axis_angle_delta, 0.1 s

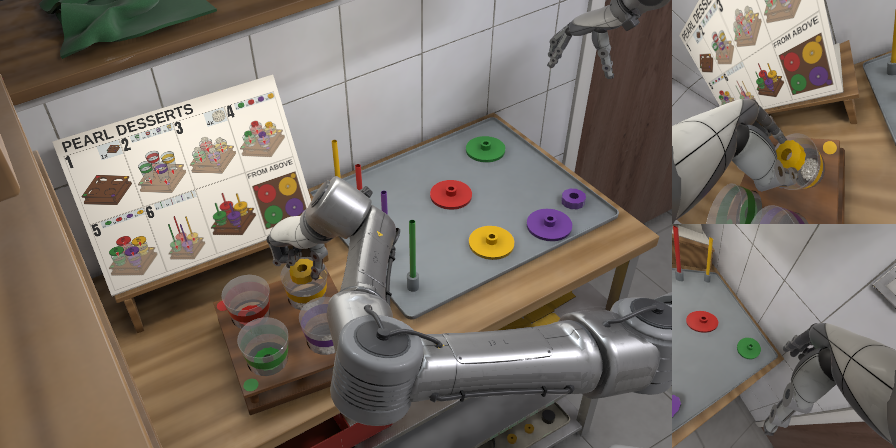R 674 -272 246, 0 0 -100, 94 34 0, 104, tips 9 -10 133, 25 112 135, 6 113 135, -11 113 131. L 632 470 142, 0 0 -100, -90 -43 0, 26, tips 14 -20 134, 16 -76 135, 7 -47 73, -10 -45 66. Base. Camera -228 864 1112, 64 -36 -68, -55 -83 -8

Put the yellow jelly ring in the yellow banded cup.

right position: 0.0 0.0 0.0; ring: 0.0 0.0 0.0
left position: 0.0 -0.1 0.1; gripper: 1.0; thumb: -0.2 -0.4 0.0; index: 0.0 0.4 -0.1; ring: 0.0 0.0 0.1
base: 0.0 0.0 0.0
